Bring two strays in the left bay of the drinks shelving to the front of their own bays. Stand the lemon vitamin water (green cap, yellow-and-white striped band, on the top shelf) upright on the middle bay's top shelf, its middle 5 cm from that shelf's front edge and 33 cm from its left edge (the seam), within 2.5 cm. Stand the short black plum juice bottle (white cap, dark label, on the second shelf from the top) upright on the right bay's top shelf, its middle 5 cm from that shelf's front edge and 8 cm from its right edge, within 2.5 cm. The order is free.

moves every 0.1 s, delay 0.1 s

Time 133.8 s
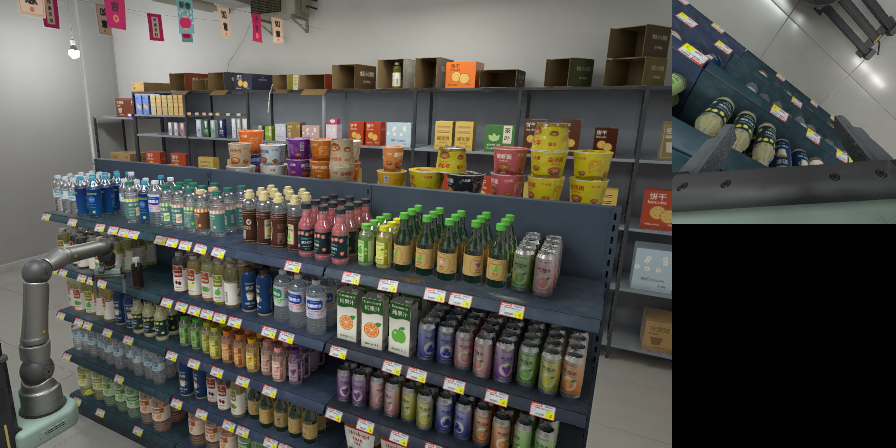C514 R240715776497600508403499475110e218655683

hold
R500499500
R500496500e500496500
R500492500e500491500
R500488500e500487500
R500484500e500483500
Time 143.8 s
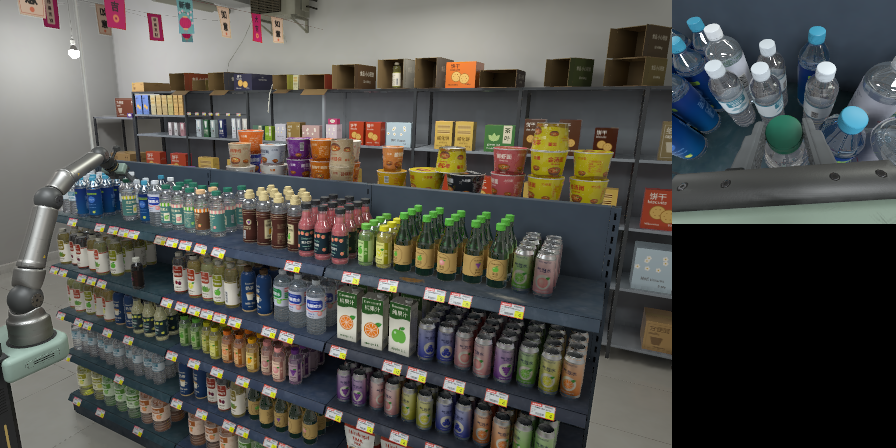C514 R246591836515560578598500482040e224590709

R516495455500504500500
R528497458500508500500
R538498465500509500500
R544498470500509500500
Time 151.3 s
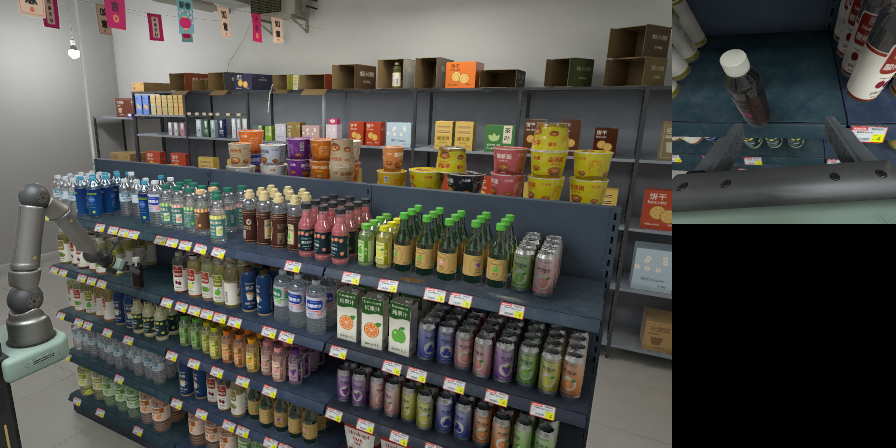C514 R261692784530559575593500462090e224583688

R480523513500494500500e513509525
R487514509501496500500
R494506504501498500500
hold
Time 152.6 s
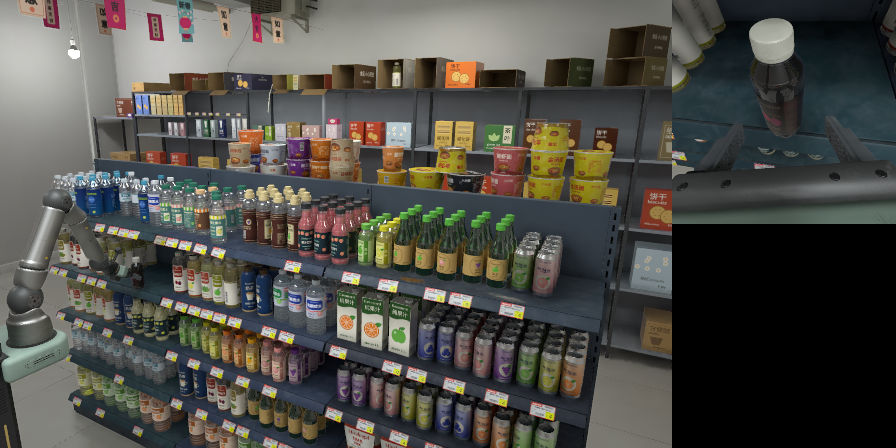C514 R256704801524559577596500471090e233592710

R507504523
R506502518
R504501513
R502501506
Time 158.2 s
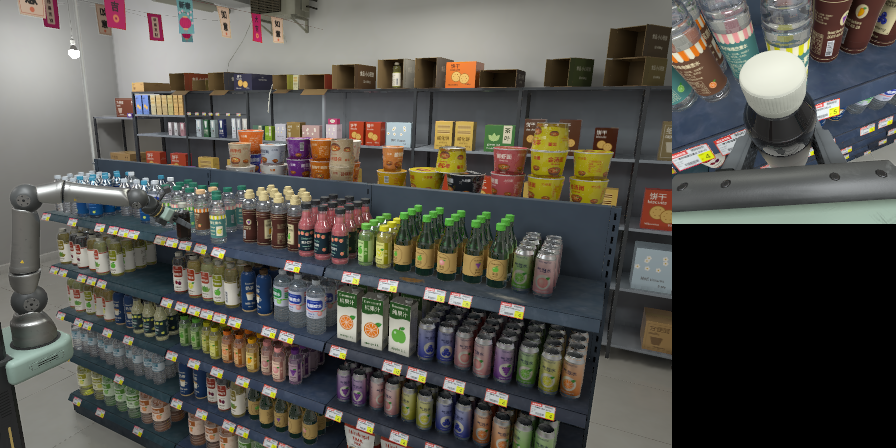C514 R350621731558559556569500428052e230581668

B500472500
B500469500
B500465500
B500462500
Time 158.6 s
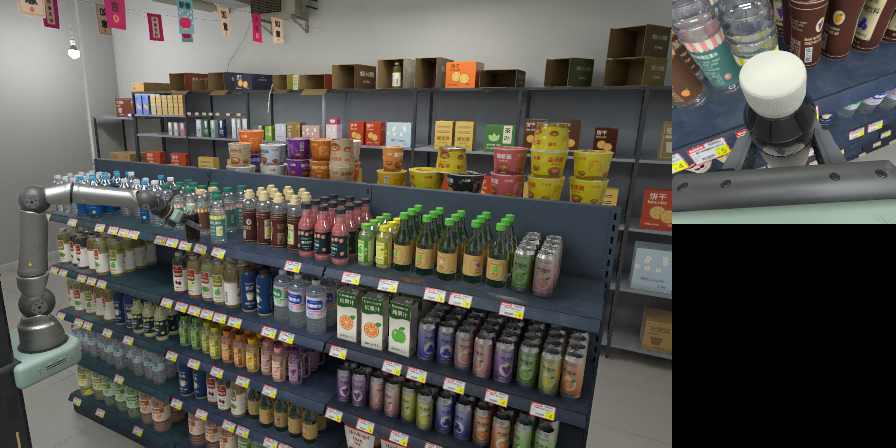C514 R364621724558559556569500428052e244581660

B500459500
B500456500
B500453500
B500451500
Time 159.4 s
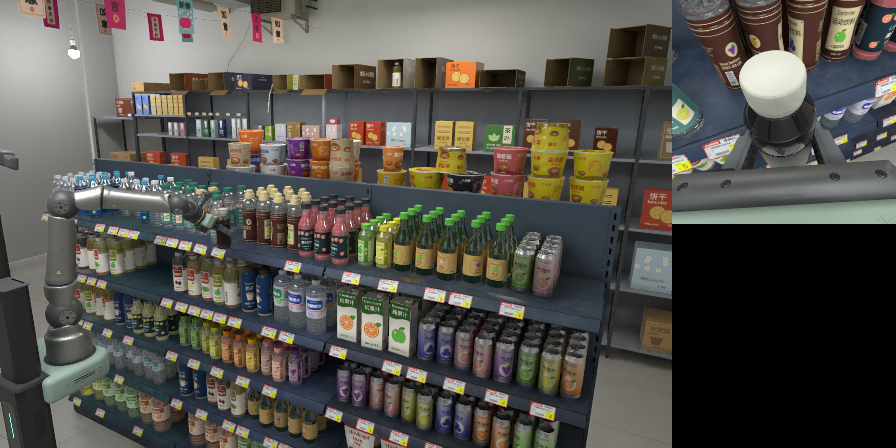C514 R402621703558559556569500428052e283581639

B499438500
B499436500
B500435500
B500433500
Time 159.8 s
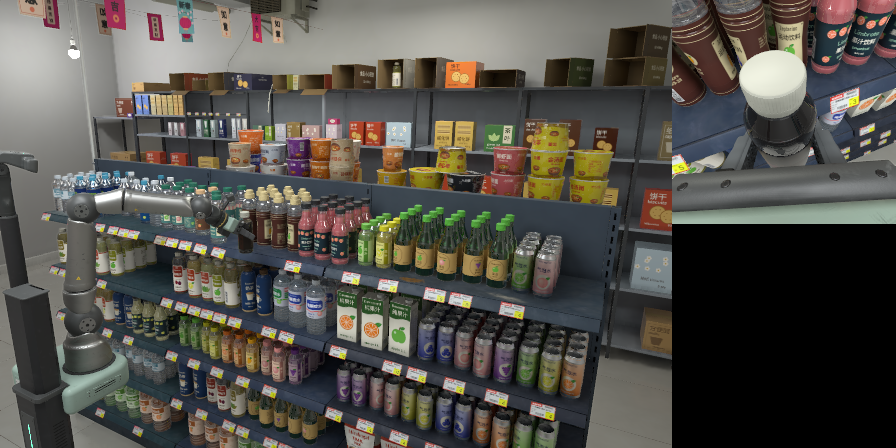C514 R424621690558559556569500428052e301581628

B500432500
B500430500
B500429500
B500428500
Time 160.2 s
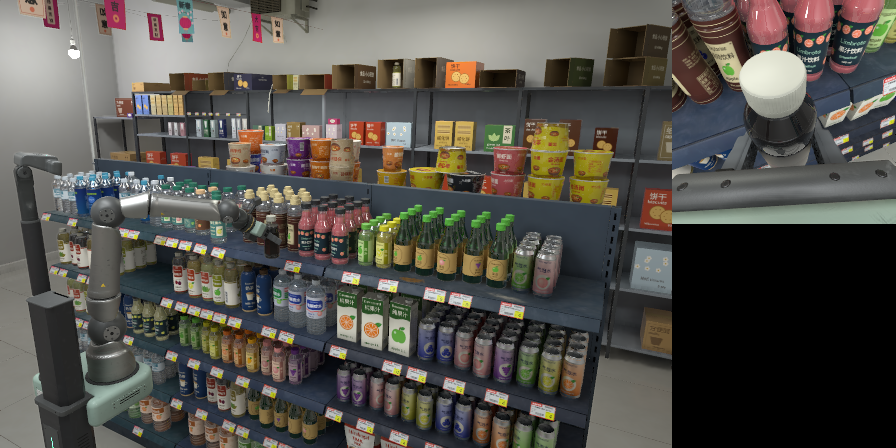C514 R451621676558559556569500428052e328581614

B500427500
B500427500
B499427500
B499426501
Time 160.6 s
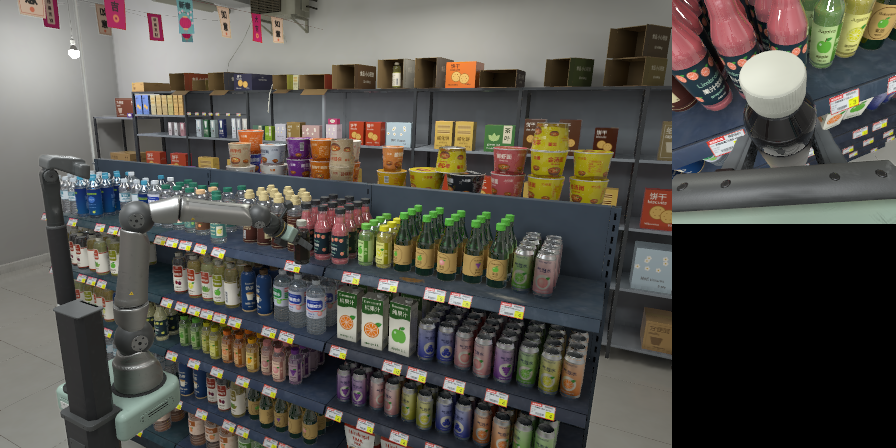C514 R479621660558559556569500428052e357581598

B501426501
B500426500
B499426500
B500426500
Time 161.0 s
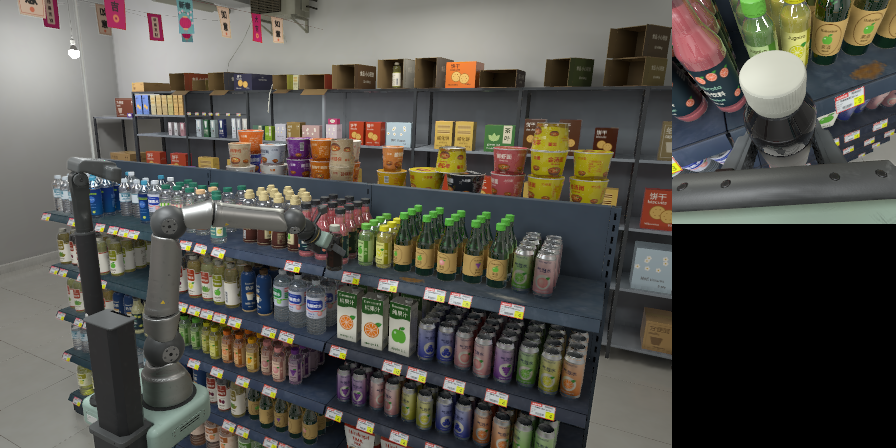C514 R508622644558559556570500428052e386581582

B500427500
B500428500
B499429500
B499430500
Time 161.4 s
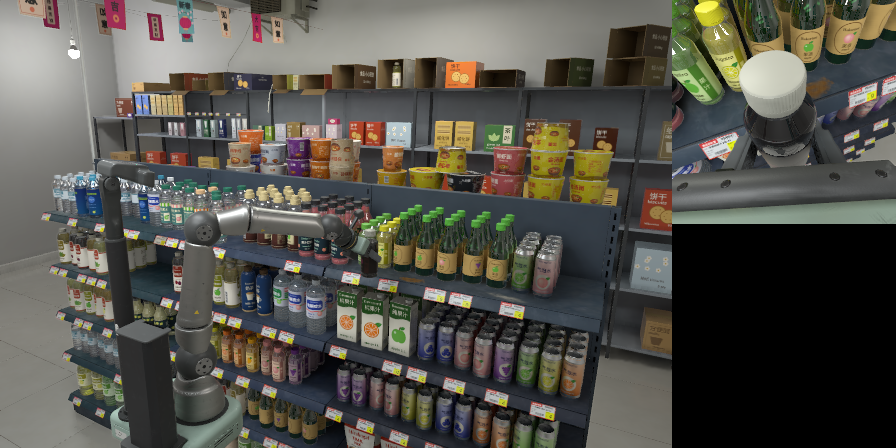C514 R537621628558559556570500428052e414581566

B500432500
B500433500
B500434500
B500436501
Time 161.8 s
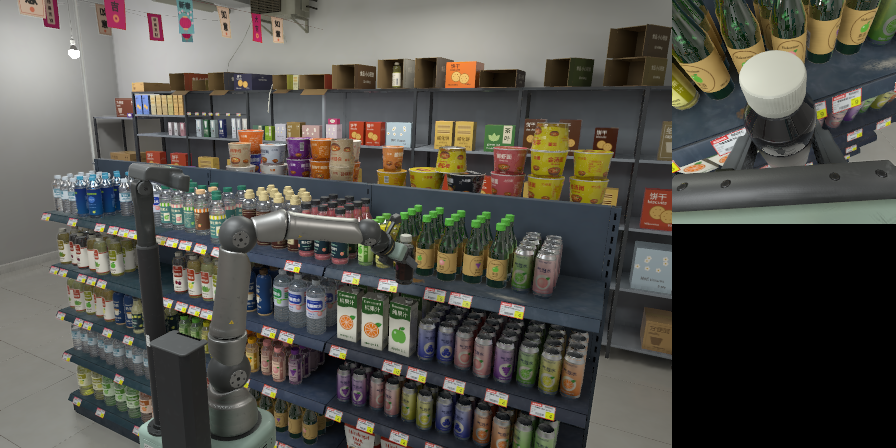C514 R564621613558559556570500428052e441581551

B500438501
B499440500
B499443500
B500445500
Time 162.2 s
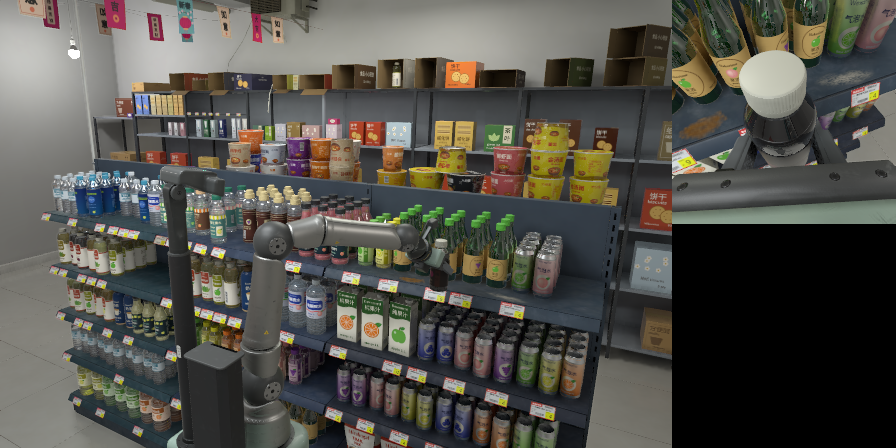C514 R588621600558559556570500428052e466581537

B500447500
B500450500
B500452500
B500455500
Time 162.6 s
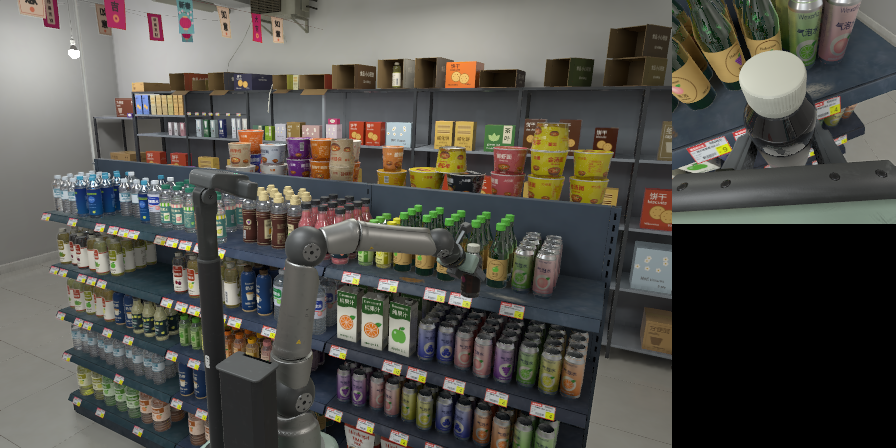C514 R608621589558559556570500428052e487581526

B499459500
B499462500
B500465500
B500467500
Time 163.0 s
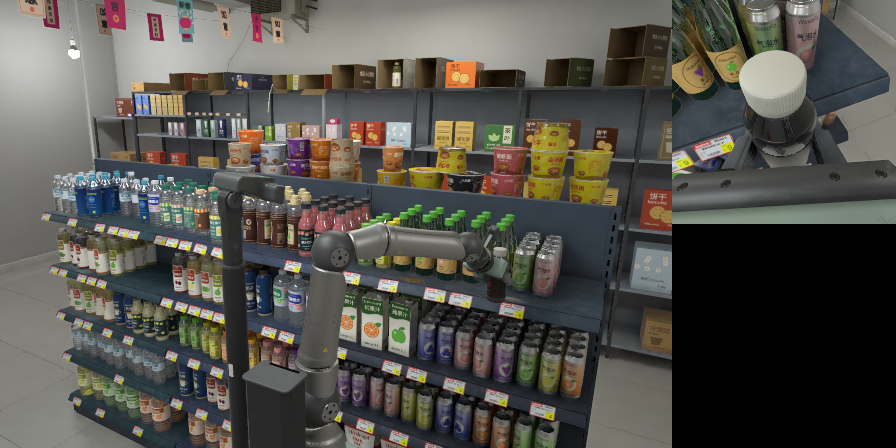C514 R626621579558559556570500428052e507581514

B500471500
B500475500
B500478500
B500481500
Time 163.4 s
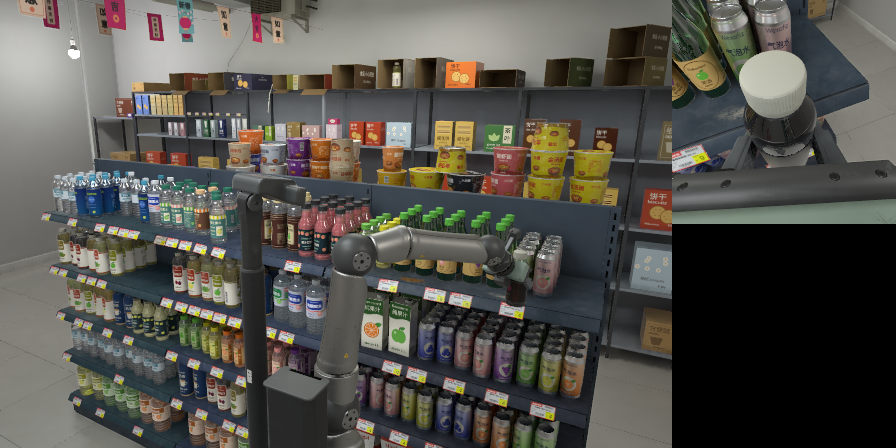C514 R636621573558559556570500428052e517581509

B500485500
B500489500
B500492500
hold
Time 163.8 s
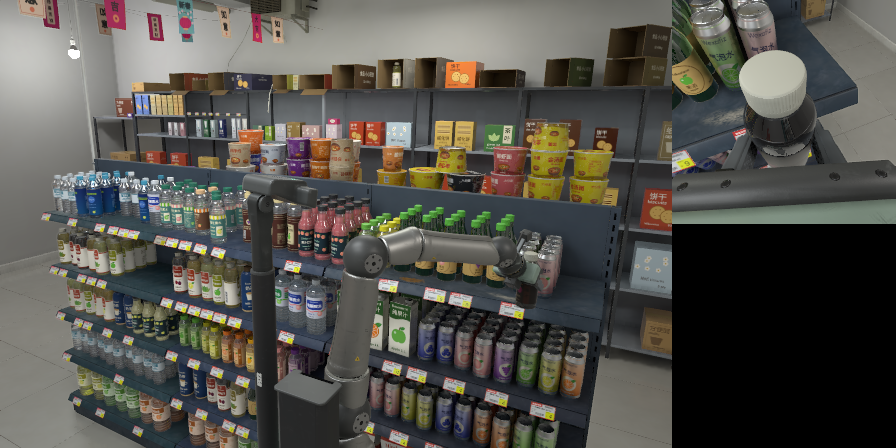C514 R641621570558559556570500428052e522581506

B500499500
hold
hold
hold
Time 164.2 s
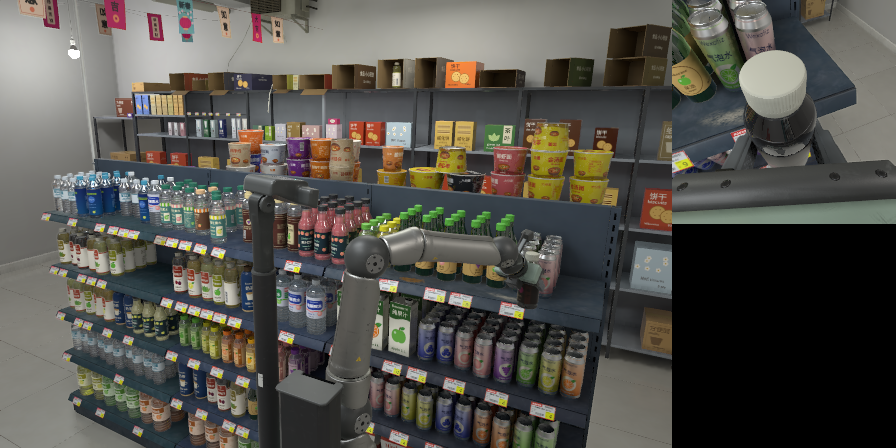C514 R641621570558559556570500428052e522581506

hold
R507500501
R517500502
R530501504
R539502505
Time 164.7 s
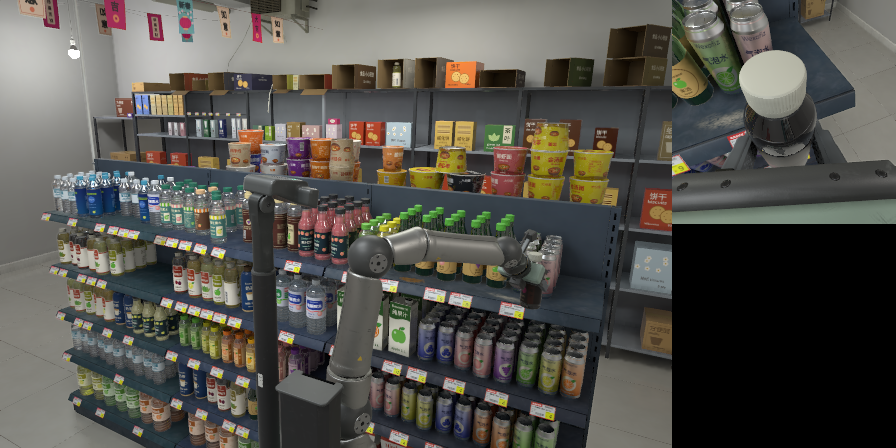C514 R644622571558559556570500428052e525581508

R546503509500501499500
R548503514
R546504521
R540505526
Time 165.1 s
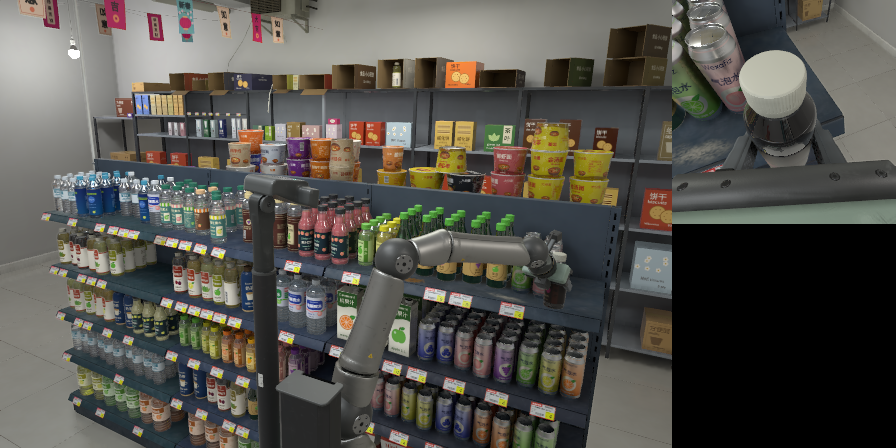C514 R666624577558559556569500428052e547589522

R531505524
R521506519
R511508511
R504511505
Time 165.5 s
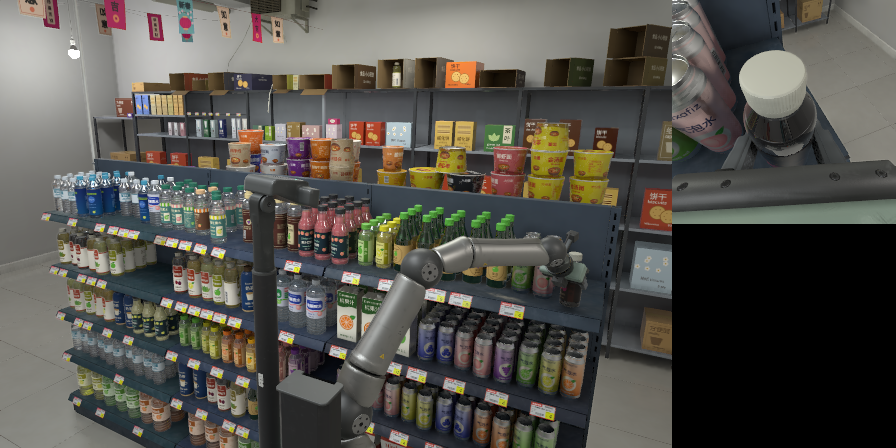C514 R679627586558559556569500428052e558596529

R501509501
R500507500500500500527
hold
hold
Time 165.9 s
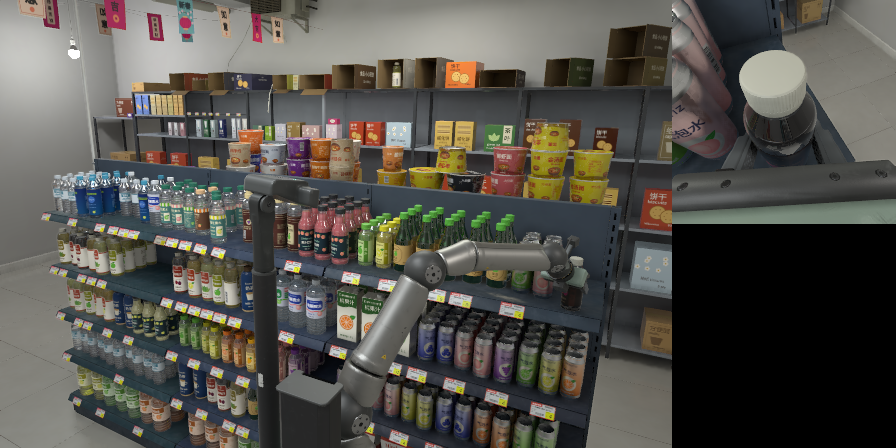C514 R680630587559558556569500428058e558596529

hold
hold
hold
R496499496
R490497491
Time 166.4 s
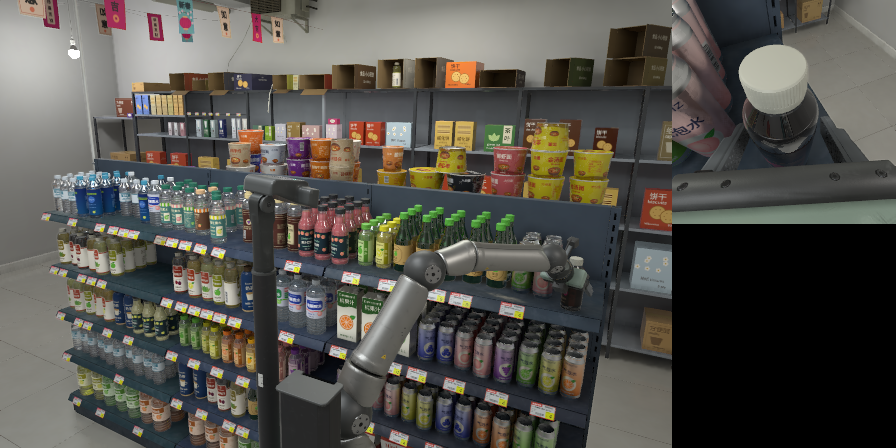C514 R679631587559559556569500428079e557596528

R483493484
R477491479
R472489474
R469488471
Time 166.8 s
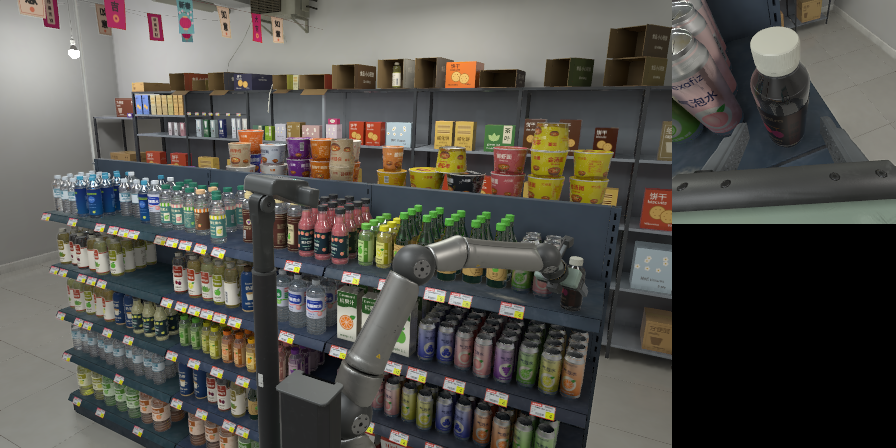C514 R671628579559558556569500428079e551591523

R471489472
R475491476
R482493483
R489495490
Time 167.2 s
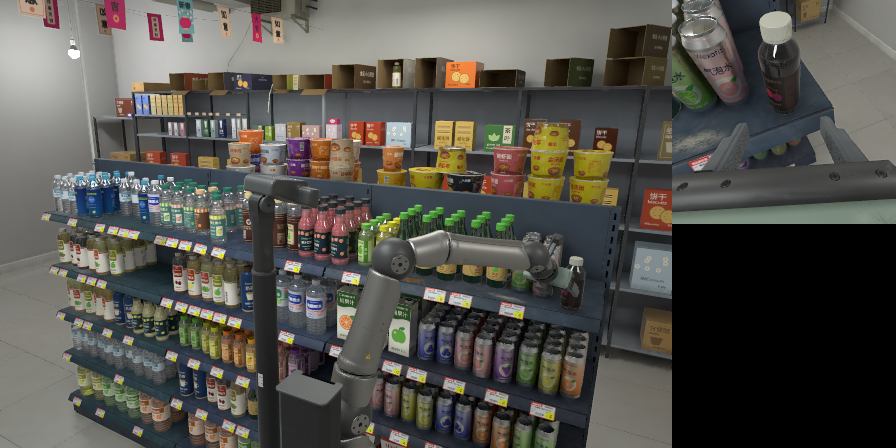C514 R659623567559558556569500428079e537584514

R495499496
R499500499
R500500500
hold
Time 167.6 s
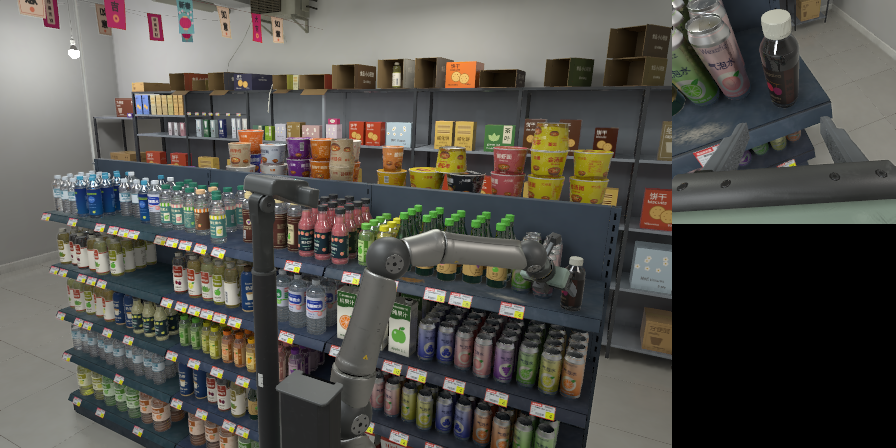C514 R657622566559559556569500428079e534583512

hold
hold
hold
hold
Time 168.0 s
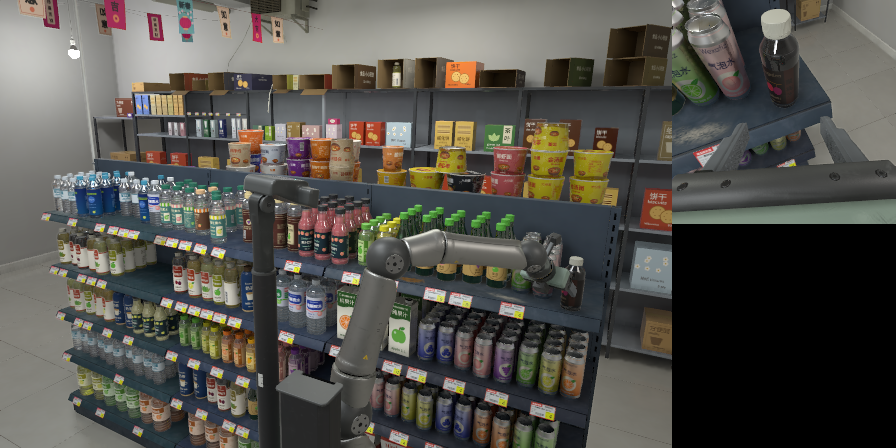C514 R657622566559559556569500428079e534583512

hold
hold
hold
hold
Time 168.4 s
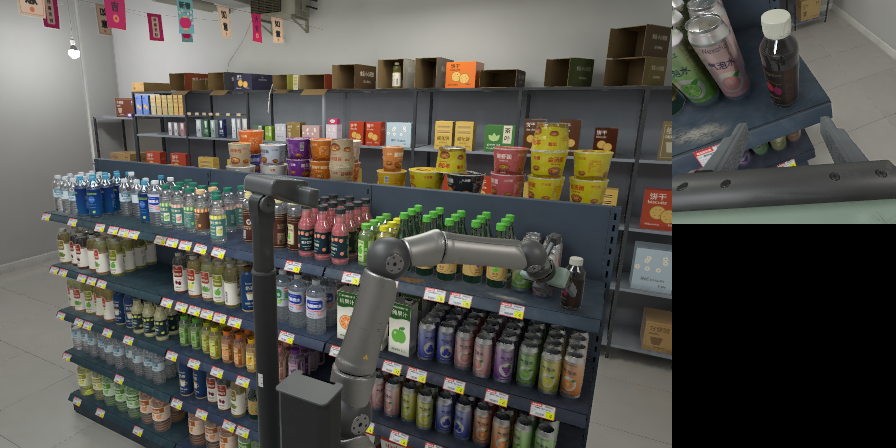C514 R657622566559559556569500428079e534583512

done
